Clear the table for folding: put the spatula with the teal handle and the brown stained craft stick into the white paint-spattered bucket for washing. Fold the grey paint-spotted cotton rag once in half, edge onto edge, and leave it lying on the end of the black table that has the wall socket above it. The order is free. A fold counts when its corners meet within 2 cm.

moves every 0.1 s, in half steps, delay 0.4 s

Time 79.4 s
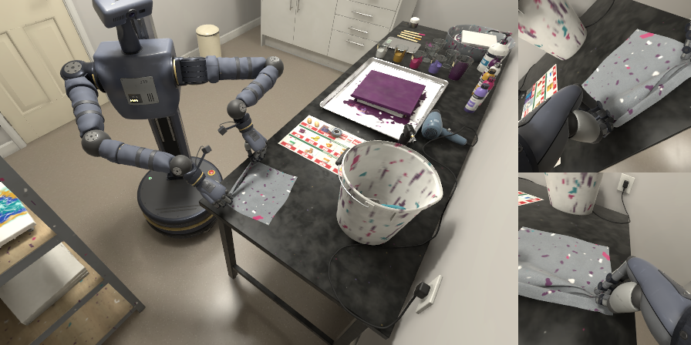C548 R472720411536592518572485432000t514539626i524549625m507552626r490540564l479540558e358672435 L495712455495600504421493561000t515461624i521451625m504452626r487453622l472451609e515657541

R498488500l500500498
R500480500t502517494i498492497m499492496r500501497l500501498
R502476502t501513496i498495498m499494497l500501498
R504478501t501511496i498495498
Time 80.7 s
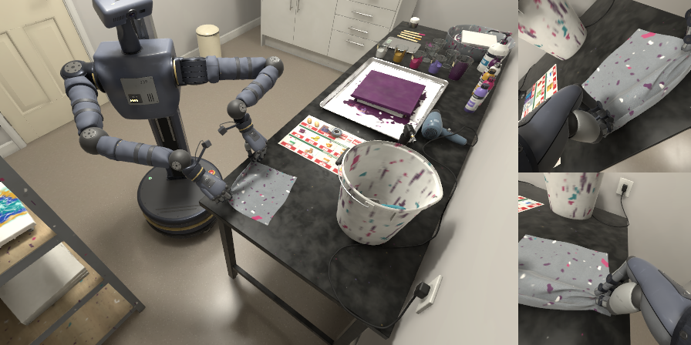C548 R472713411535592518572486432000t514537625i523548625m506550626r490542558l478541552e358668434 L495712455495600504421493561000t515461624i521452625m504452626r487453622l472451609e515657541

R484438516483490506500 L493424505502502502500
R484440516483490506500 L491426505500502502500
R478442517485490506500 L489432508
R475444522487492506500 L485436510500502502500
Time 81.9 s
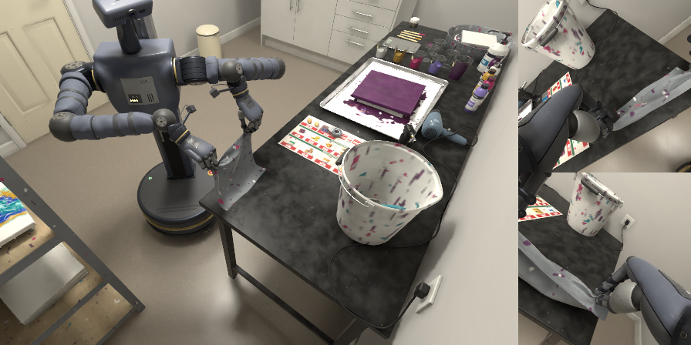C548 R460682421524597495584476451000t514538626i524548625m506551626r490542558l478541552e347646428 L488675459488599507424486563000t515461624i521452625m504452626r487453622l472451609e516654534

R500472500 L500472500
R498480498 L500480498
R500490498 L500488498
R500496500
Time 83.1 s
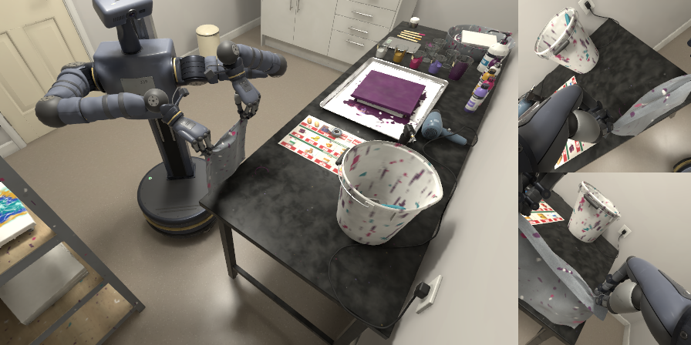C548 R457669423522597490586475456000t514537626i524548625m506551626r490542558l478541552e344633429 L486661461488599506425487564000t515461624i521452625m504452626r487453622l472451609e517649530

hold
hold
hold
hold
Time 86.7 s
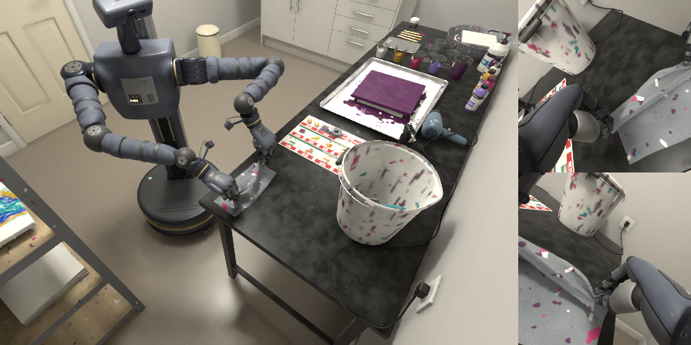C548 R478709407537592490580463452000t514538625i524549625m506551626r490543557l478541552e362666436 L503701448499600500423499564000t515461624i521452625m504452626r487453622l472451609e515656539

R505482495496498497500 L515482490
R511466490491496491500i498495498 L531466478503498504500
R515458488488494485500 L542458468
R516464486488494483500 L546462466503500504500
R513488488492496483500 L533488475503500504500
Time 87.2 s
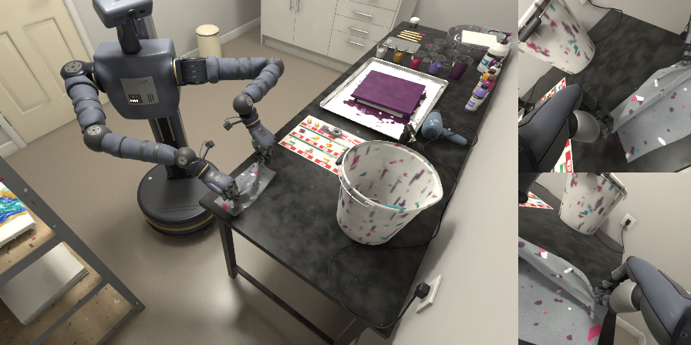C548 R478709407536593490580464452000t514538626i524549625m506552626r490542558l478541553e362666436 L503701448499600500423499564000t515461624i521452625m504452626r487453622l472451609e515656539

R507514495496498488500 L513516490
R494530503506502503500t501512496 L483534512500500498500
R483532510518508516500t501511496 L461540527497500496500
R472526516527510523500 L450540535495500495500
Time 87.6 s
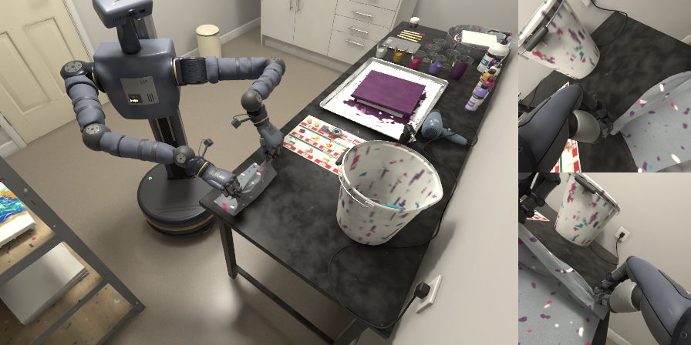C548 R481701404545588484578453459000t514539626i524549625m506552626r490542558l478541553e362665435 L511694442496600502423496563000t515461624i521452625m504452626r487453622l472451609e516654535

R466524519530510526500 L450540535495502495500
R464522519528512527500t501512496 L452542533497502496500
R464522521528512527500t502514496i498494498m500493497r500500499l501500499 L456548532499500496500e498508512
R468526516523508521500t502515496 L463552527502500498500e498508502
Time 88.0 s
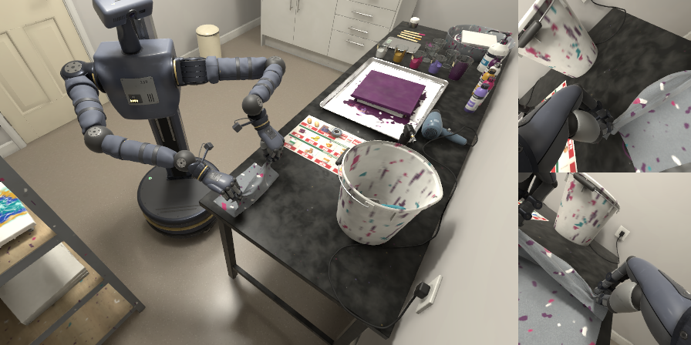C548 R481706404544589488577455455000t514539625i524549625m506552626r490542558l478541553e362667436 L509700443497600502423496563000t515461624i521452625m504452626r487453622l472451609e516654536

R473530512516506512500t502517494i498493497m499492496r500501498 L472552518502500502500e501498494
R485532506t501512496i498495498m499494497 L487544508500500500500e503488492
R498528500503500504500r499500500 L496534503498502498500e501490492
R502522500r500500501 L500522500
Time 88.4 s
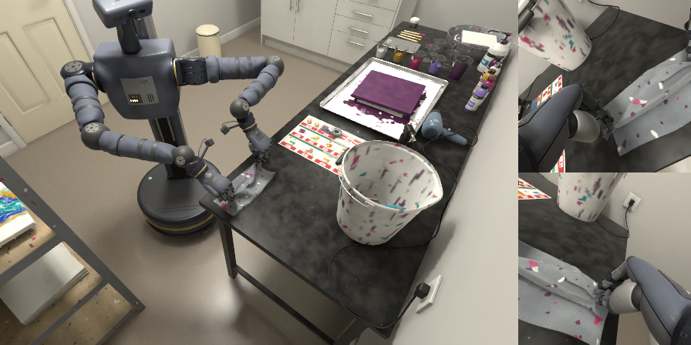C548 R472712409526596505579482441000t514538625i524549625m506551626r490542558l478541553e361663435 L499709451501600500423501564000t515461624i521452625m504452626r487453622l472451609e515656540

R502516502i498495498l500500501 L502516500498500498500
Rr500500501
hold
Rt501514496i498494498m499493497 L500506500
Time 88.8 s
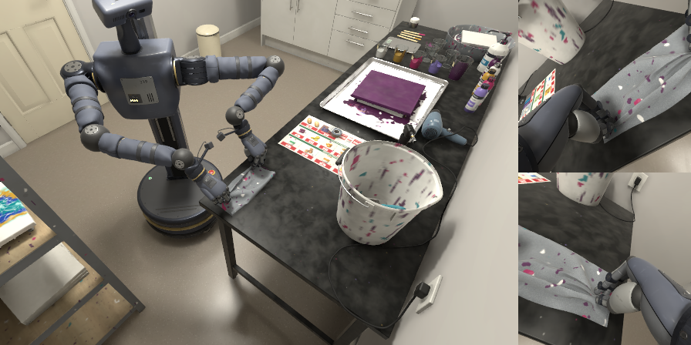C548 R469718411520597511578491438000t515538625i524549625m507551626r490543556l479541552e361665435 L495719453501600500423501564000t515461624i521452625m504452626r487453622l472451609e515655539

R500504498t501515495r500500499l500500499
Rm499493496
R501504496502500498500t501509497i499500500m500499498r500499501l500500501 L500502500t501493497i500501499m500497499r499494501l499494501
R501504496505502495500t501496499i500512502m500510499 L500500502t501507499i500487501m499484501r500486501l498487501
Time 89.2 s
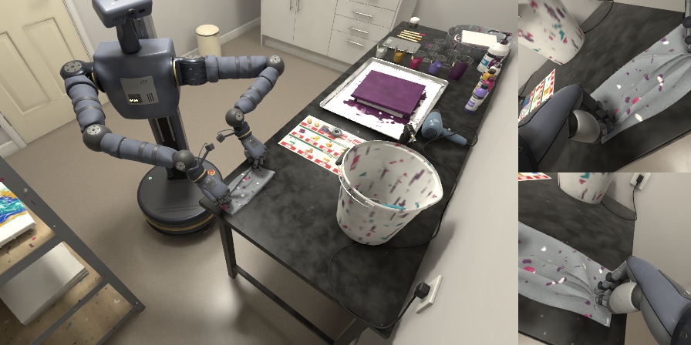C548 R469720411520597511578491438000t515538625i524549625m507551626r490543558l478541552e362666436 L495720453502600498423503564000t515461624i521452625m504452625r487453622l472451609e515654538

R501504494505502493500t500487499i500514500m500517499r500499505l501499504 L498500502t500517500i500480501m500479501r499478500l499477500
R503502494505502495500t500484499i501519499m499517500r500499504 L498498502502500502500t500520501i500478500m500483500r500484499l501481499
R503500496507502495500t500484499i500514498m499514500l500499503 L498498500t500513501i499481499m500483499r501492499
R504500497507504495500t500488499i500509499m500505500r500500502 L498498500i500492499m500487499r501494499l502495499
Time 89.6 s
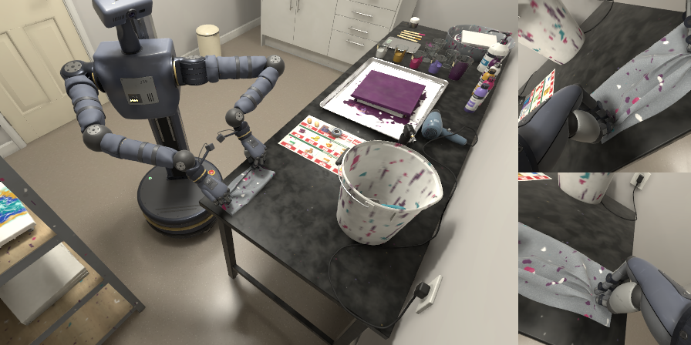C548 R469720411521597512578491438000t515538625i524549625m507552626r490542557l478541552e362666436 L495720453502600498423503564000t515461624i521451625m504452625r487452622l472450610e515654538

R501500496507504495500t500492500m500501500r500500502l500500502 L498496500i500499500m500495500
R501500496507504495500m500498500r500500502 L500494500500500502500m500502501r500496500
R501498496507504495500t500506500i499498500m500499500r500499503l501499502 L500490500502500502500
R502498498507504495500t501518497i499493498m500495498r500499500l501500500 L500488500502500502500
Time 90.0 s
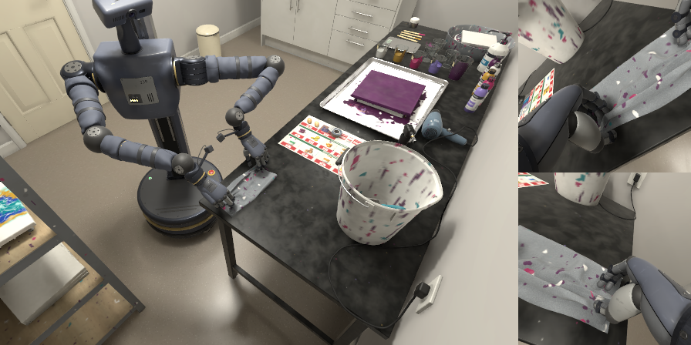C548 R470720410524596516577491437027t515526624i524567625m506569625r490541562l478540556e361668436 L495720453501600500423501564033t515478624i521429625m504431625r487432622l472427609e515655538

R502494498t502530493i498487497m500490497r500500497l501500498 L500486500502500502500
R500488500t503529490i499487496m500488495r500500497 L500486500
R500478502t501515495i499492498m500493498r500500497l501500498 L500478500502500502500
R500470500t500500501i500498500m500498500r500500497l500500498 L500470500503500504500
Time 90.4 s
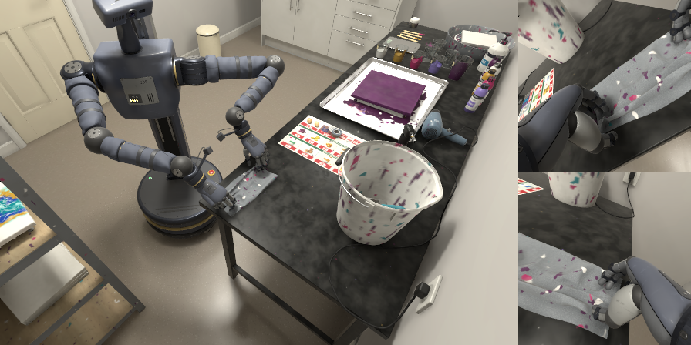C548 R470720409528594520575492434035t515519624i524570625m506570625r490541564l478540558e361669436 L495719453500600500423500564037t515479624i521427625m504426625r488428621l473425609e515655539

R500448500t499494504i500500501m500502503l500500498 L500450500504500503500
R498428500498500500500t499492504m500503502r500500497l500500498 L498432500504500503500
R490416497492498503500t499493503i501501501m500502502r500501497l500501498 L497420504505500505500
R479414495485496508500t499482504i501511502m500509502r500500504l500499504e486452486 L493418511507500505500
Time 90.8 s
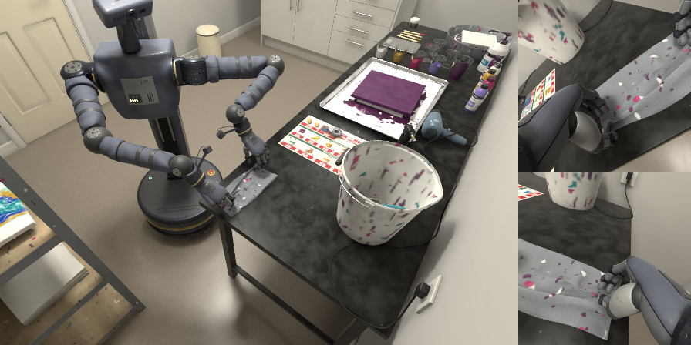C548 R471717409530593522574492433000t517547617i523559623m506559621r490540562l479540556e361668436 L495715453499600502423498564037t515479624i521427625m504428625r488427622l473425609e515655539

R469416492478494513500m500508502e480448487 L490424515507502507500
R464422491474492514500e476438487 L488432518505502507500e502504498
R464430489474492514500r500500502l500500503 L491440519503500506500
R468442490478492513500r500500502 L490448517503500504500
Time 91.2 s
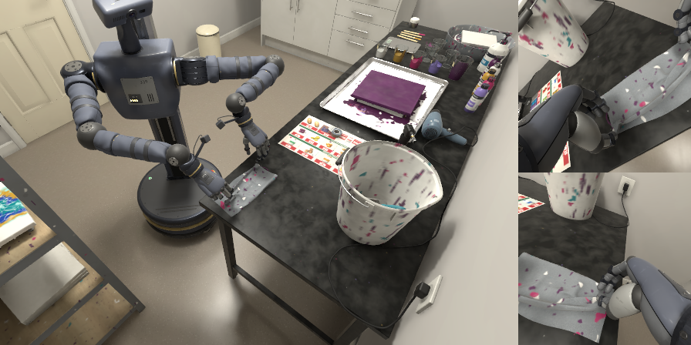C548 R470703409529594520574491434005t516540622i523559624m506562624r490540559l479540553e359660433 L494702454496600505423494564037t515479624i521428625m504428625r488427622l473425609e515655540

R481462494487496508500r500500502 L493468509502502502500
L496490503
Rr500500501
hold
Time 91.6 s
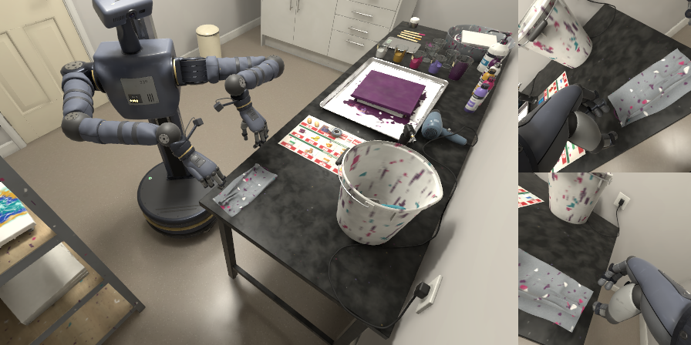C548 R463687406519598503578487439029t515525625i524569625m506569625r490540564l478539558e354648430 L492687458491599508424488564036t515479624i521428625m504428625r488427622l473425609e515655539

R500504500t500497500i500503500m500503500
R507526505504502499500
R513552508510504499500 L500500500
R522578513516508498500
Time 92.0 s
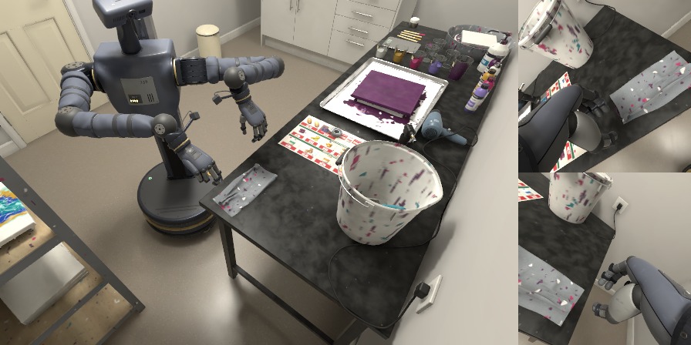C548 R460682405516599498580486442030t515524625i524569625m506569625r490540566l478539560e353644430 L491682459490599509425487565036t515479624i521428625m504428625r488427622l473425609e515655538

R526590515518510496500
R524592515516508496500
R522584513516508496500
R515566508510506499500
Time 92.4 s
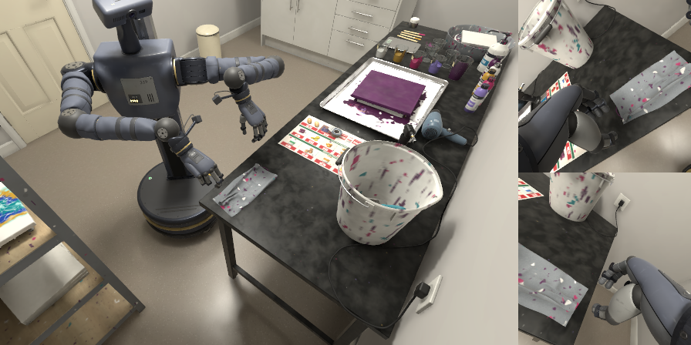C548 R461688406516599501579488440035t515522625i524572625m506572626r490540566l478539560e354647430 L491682459490599509425487565036t515479624i521428625m504428625r488427622l473425609e515655538

R507546505504504499500
R502534502
R500530500
R498528500
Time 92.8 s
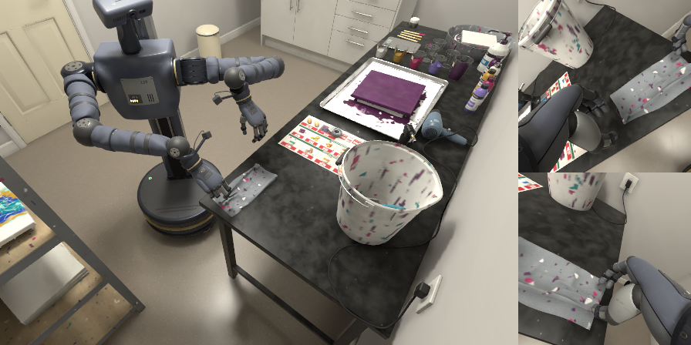C548 R466705409518598511575493434036t515521625i524572625m506572626r490540566l478539560e360658433 L491682459490599509425487565036t515479624i521428625m504428625r488427622l473425609e515655538

R498526500
R500516498
R500506500
hold
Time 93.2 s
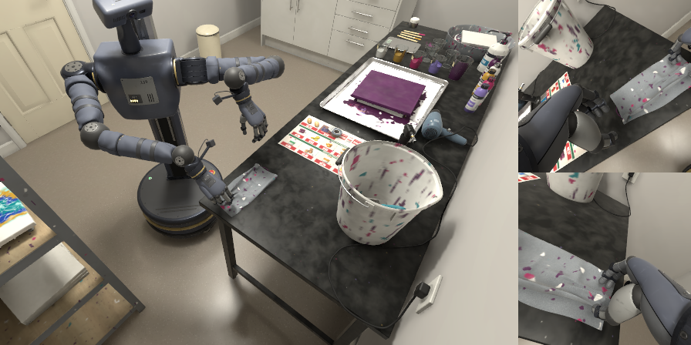C548 R468716410519597514573495432036t515521625i524572625m506572626r490540566l478539560e361663435 L491682459490599509425487565036t515479624i521428625m504428625r488427622l473425609e515655538

hold
R498500500502500500500t500506500i500495500m500495500
Rt500507500
Ri500495500m500495500
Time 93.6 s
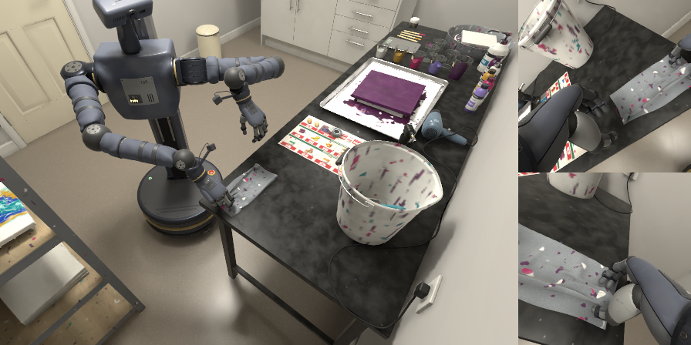C548 R468719410519597514573495432036t515521625i524572625m506572626r490540566l478539560e362665435 L491682459490599509425487565036t515479624i521428625m504428625r488427622l473425609e515655538

Rt500506500i500495500m500494500
R498500502498500500500t500505500i500495500m500495500
R498500502498500498500t500505500i500494500m500494500
Rt500505500i500494500m500494500
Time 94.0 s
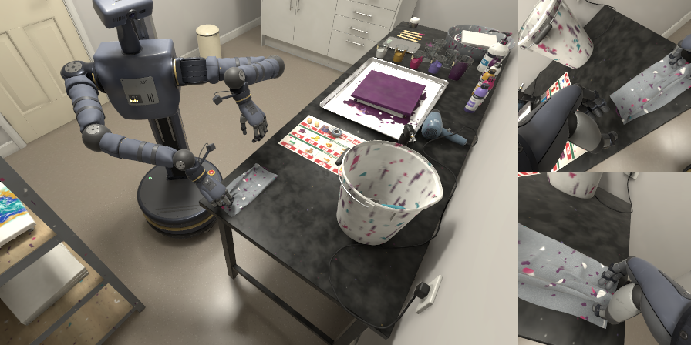C548 R468720410520597515573495432028t515525625i524569626m506569626r490540566l478539560e361665435 L491682459490599509425487565036t515479624i521428625m504428625r488427622l473425609e515655538

R498500500498500498500t500505500i500494500m500494500
R498500502t500505500i500494500m500494500
R498498502497500496500t500506500i500494500m500494500
R498498502t500506500i500494500m500494500
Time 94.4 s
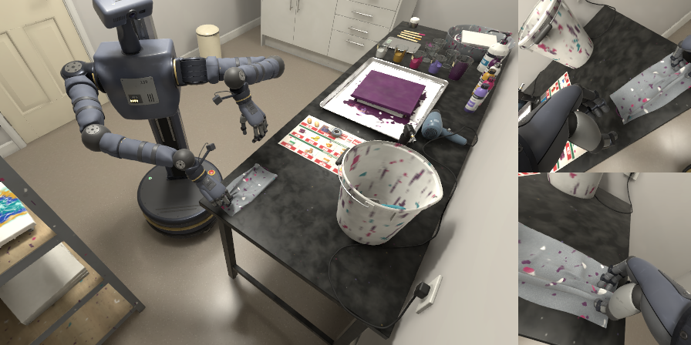C548 R468720411520597514573494432016t515532625i524563626m506563626r490540566l478539560e361665435 L491682459490599509425487565036t515479624i521428625m504428625r488427622l473425609e515655538

Rt500506499i500494499m500494499
R498500500t500507499i500493499m500494499
Ri500494498m500493499
R498500500t500506498i499497499m500497498
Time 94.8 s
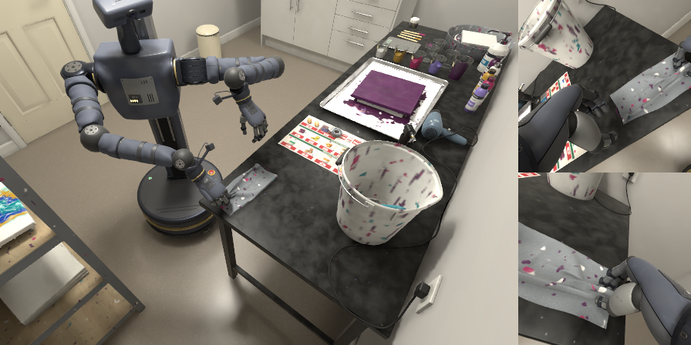C548 R468719411522597512573492432003t515537625i524556626m506555626r490540566l478539560e360665434 L491682459490599509425487565036t515479624i521428625m504428625r488427622l473425609e515655538

Rt501513495i497494498m499493496r500501498l501500498
Rt501519493i497492497m499491495r500500497
Rt501519493l501501497
Rr500500497
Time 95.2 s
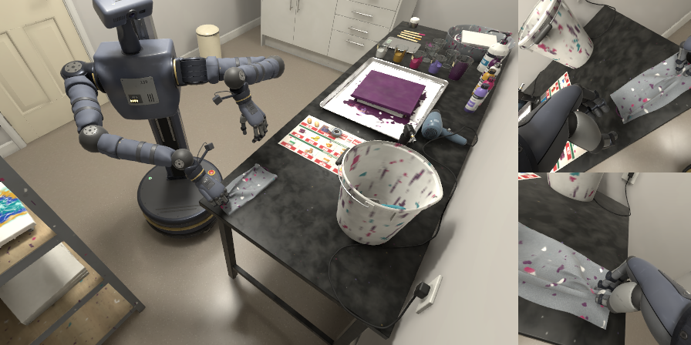C548 R467719411522597512573492432000t515539626i525552626m507552627r490540566l478539560e359665434 L491682459490599509425487565036t515479624i521428625m504428625r488427622l473425609e515655538

Ri497492497m498491495r500500497l501500497
Rl500500498
Rr500500497l500500498
Rl500500498
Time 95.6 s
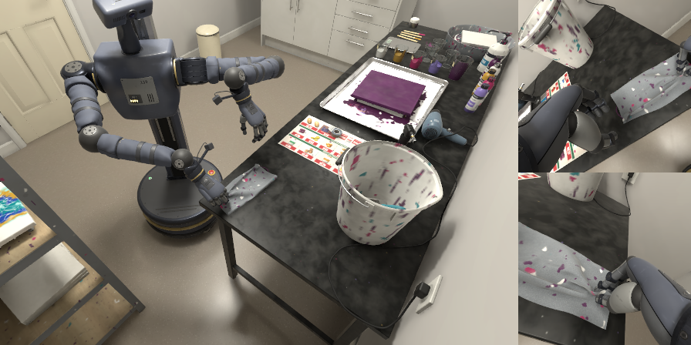C548 R467719411522597512573492432000t515539625i525550626m508551626r490540563l479539557e359665434 L491682459490599509425487565036t515479624i521428625m504428625r488427622l473425609e515655538

R500498500r500501497l500501498
R500494500l500501498
R500488500l500501498
R500484500r499501499
R500482500r499501499l500501499
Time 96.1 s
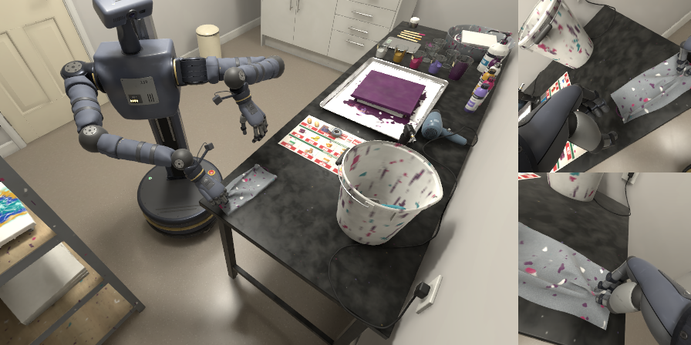C548 R467719411522597512573492432000t515539625i524550626m506551626r491540559l479540554e359665434 L491682459490599509425487565036t515479624i521428625m504428625r488427622l473425609e515655538

R500478502
R500478502r500501499
R500480502
R500484502r500501499
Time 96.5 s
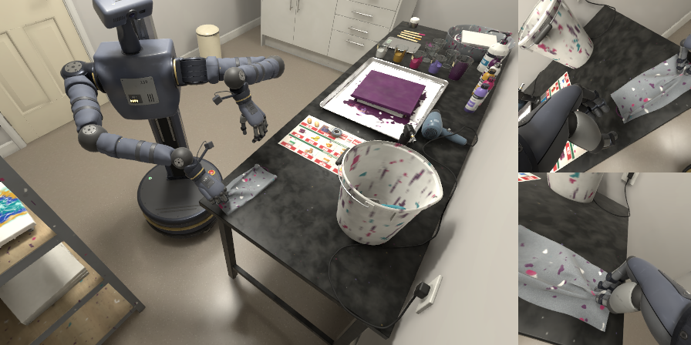C548 R467717411522597512573492432000t515539625i524550626m506551626r490541557l479541552e359664434 L491682459490599509425487565036t515479624i521428625m504428625r488427622l473425609e515655538

hold
hold
hold
L501508492501506496500
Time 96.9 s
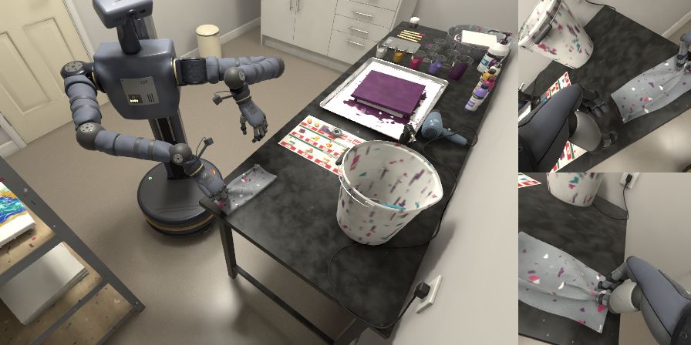C548 R467713411522597512573492432000t515539625i524550626m506551626r490542556l478542551e359662433 L491682459490599509425487565036t515479624i521428625m504428625r488427622l473425609e515655538

L504516485503512492500
L505522479502518486500
L507526475502522484500
R500498500 L506530473500524484500
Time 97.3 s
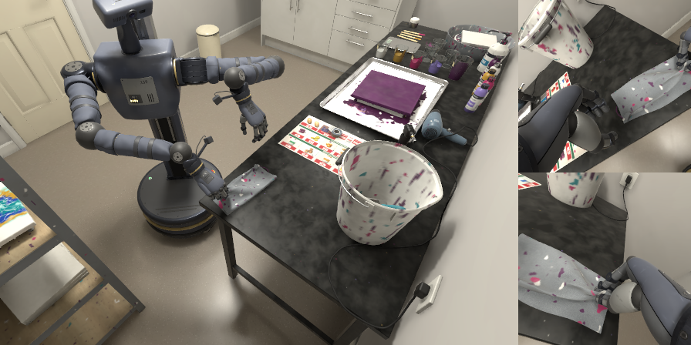C548 R467712412522597512573492432000t515539625i524550626m506551626r490543556l478542551e359661433 L491682459490599509425487565036t515479624i521428625m504428625r488427622l473425609e515655538

L506530473500524482500
L505528475499526480500
L505528475498526482500
L507530477498524482500
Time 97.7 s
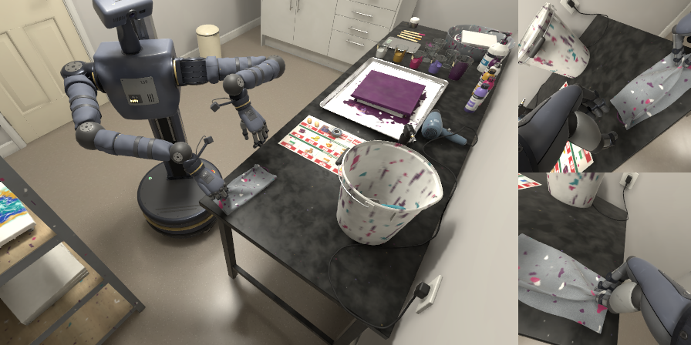C548 R467712411522597512573492432000t515539625i524550626m506551626r490543556l478542551e359661433 L493687455501599512433492573036t515479624i521428625m504428625r488427622l473425609e516653536

L507530477495524480500
L507530475493526481500
L507528475493526479500
L507528477491528479500
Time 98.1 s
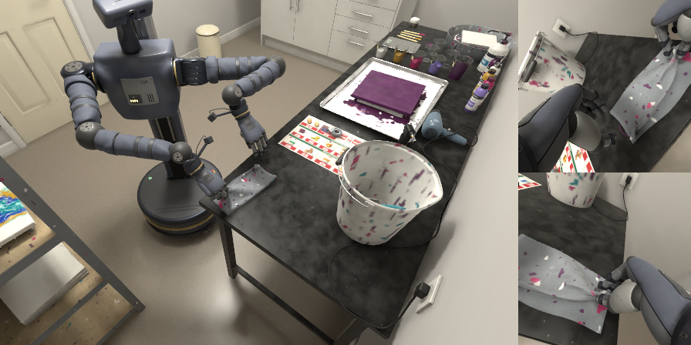C548 R467712411522597512573492432000t515539625i524550626m506551626r490543556l478542551e359661433 L495693449517598510447500585036t515479624i521428625m504428625r488427622l473425609e516653535

L505530479487530478500
L508530481480528474500
L508530481476528471500
L504526483476520469500
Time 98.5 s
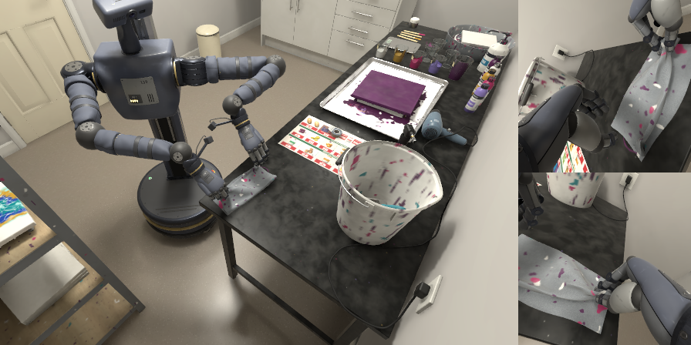C548 R467712411522597512573492432000t515539625i524550626m506551626r490543556l478542551e359661433 L497700443533595502465510593036t515479624i521428625m504428625r488427622l473425609e516653534

L502520488480512470500
L499510492487506482500
hold
hold
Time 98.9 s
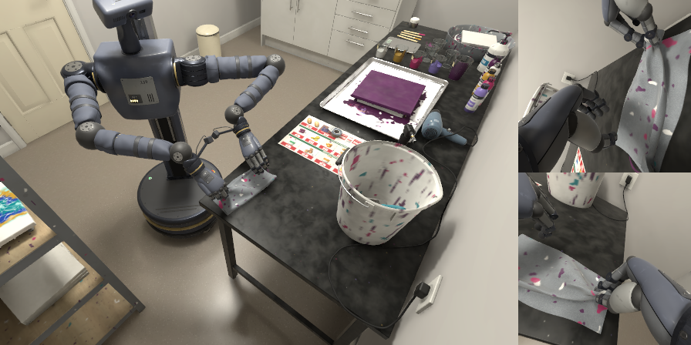C548 R467712411522597512573492432000t515539625i524550626m506551626r490543556l478542551e359661433 L499705439546587485486524596036t515479624i521428625m504428625r488427622l473425609e516653538

hold
hold
R498512502 L495498495500504500500
R496524503 L492496489500508500500
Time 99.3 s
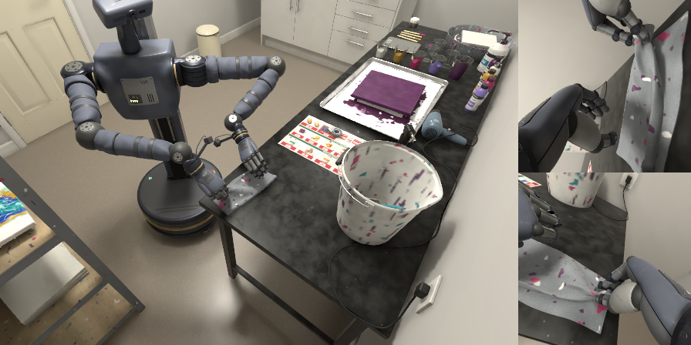C548 R467712411522597512573492432000t515539625i524550626m506551626r490543556l478542551e359661433 L500709436558576470499537593036t515479624i521428625m504428625r488427622l473425609e516653535

R496530503 L488496485500512500500
R500528500 L483496482500516500500
R508516497 L483496482500518500500
R513502492 L485494482500516500500
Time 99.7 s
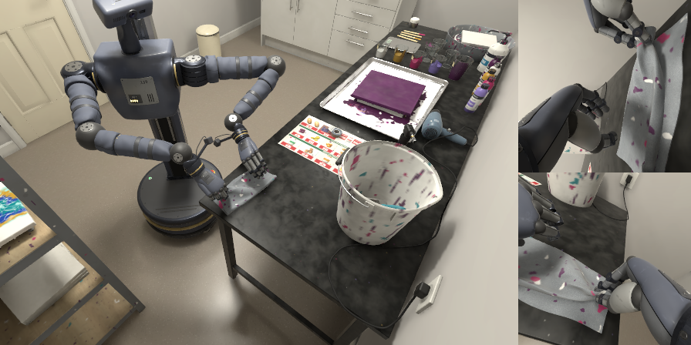C548 R467714412522597512573492432000t515539625i524550626m506551626r490543556l478542551e359661433 L499708435558576469501537593036t515479624i521428625m504428625r488427622l473425609e516653535

R515494488497500496500 L490496485500512500500
R515492488497500492500 L492498489500508500500
R515498488499500490500 L495498495
R515504488498500488500 L498498498498502500500
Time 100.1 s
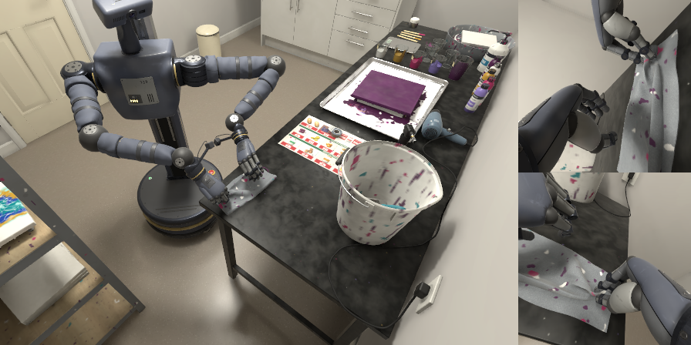C548 R468718411522597512573492433000t515539625i524550626m506551626r490543556l478542551e360664434 L496708431554576463512537592036t515479624i521428625m504428625r488427622l473425609e516653535

R513508490496500486500
R513510490494500487500
R509510493497500490500
R507506495499500492500
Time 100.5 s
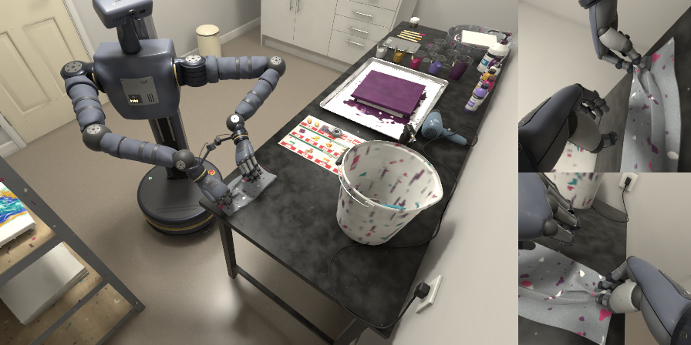C548 R472717409527596511573487433000t515539625i524550626m506551626r490543556l478542551e362665435 L495707429552576460516537592036t515479624i521428625m504428625r488427622l473425609e516653534

hold
hold
R500500500
hold
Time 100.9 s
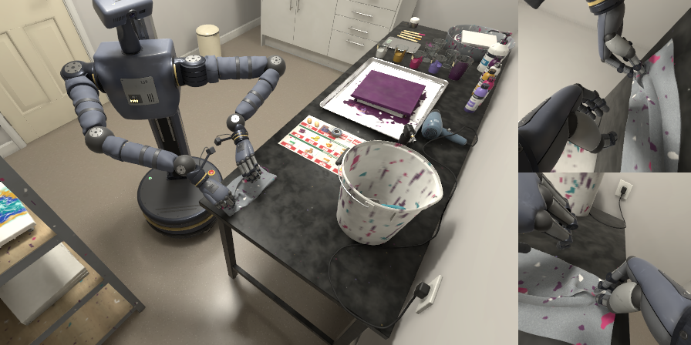C548 R474719407535593508572479433000t515539625i524550626m506551626r490543556l478542551e362668436 L495707429552575460517537591036t515479624i521428625m504428625r488427622l473425609e516653535

hold
R500492500
R498484500
R496478503499500504500
R491478507497500510500e499484496
R482482517496500519500
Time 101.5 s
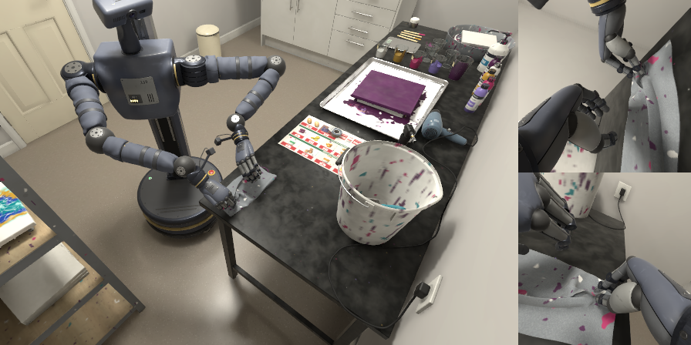C548 R475719406536593508571478433000t515539625i524550626m506551626r490543556l478542551e362669437 L495707429552575460517537591036t515479624i521428625m504428625r488427622l473425609e516653535

R473490522495500525500
R469496526496498529500
R468500529496498529500e502484498
R471502526497500523500e496500499
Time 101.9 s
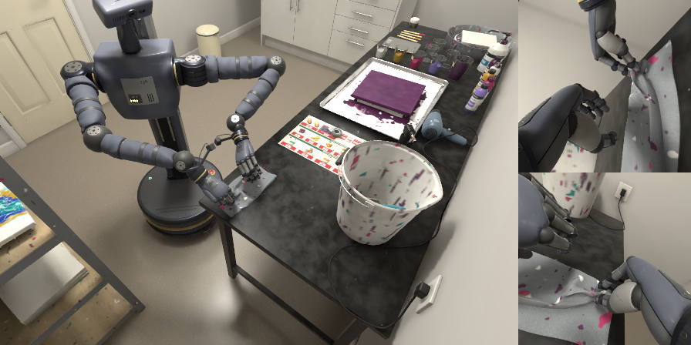C548 R473715408531595507572481434000t515539625i524550626m506551626r490543556l478542551e362666436 L495707429552575460517537591036t515479624i521428625m504428625r488427622l473425609e516653535

R477502521498500514500e498506498
R487502512
R497500504
hold
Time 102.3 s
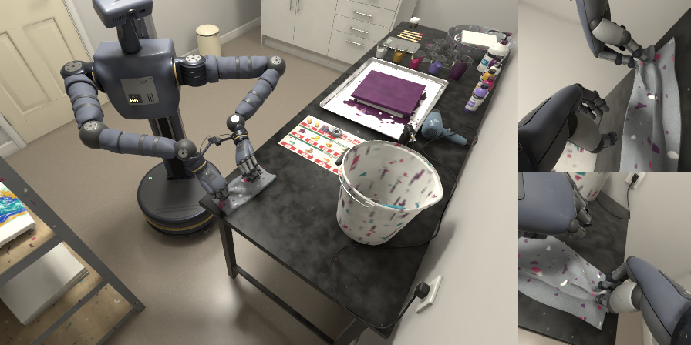C548 R467714412514599504575492435000t515539625i524550626m506551626r490543556l478542551e361661435 L495707429552575460517537591036t515479624i521428625m504428625r488427622l473425609e516653535

hold
R500500500500500502500
hold
R500502500502500498500
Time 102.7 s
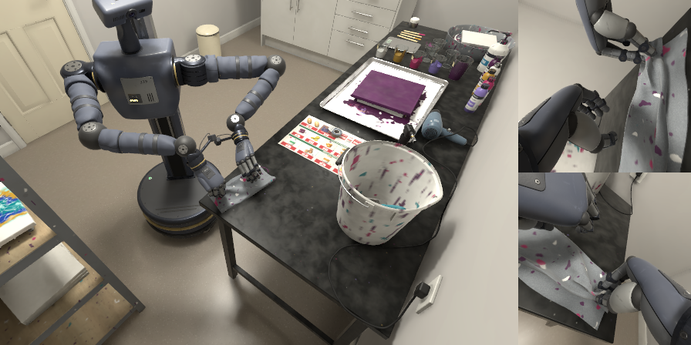C548 R463715415508600503575496434000t515539625i524550626m506551626r490543556l478542551e360662434 L495707429552575460517537591036t515479624i521428625m504428625r488427622l473425609e516652535

R502506498503500496500
R503508496503500496500
R505510495503498496500
R505512495503498496500
R505512493503500496500
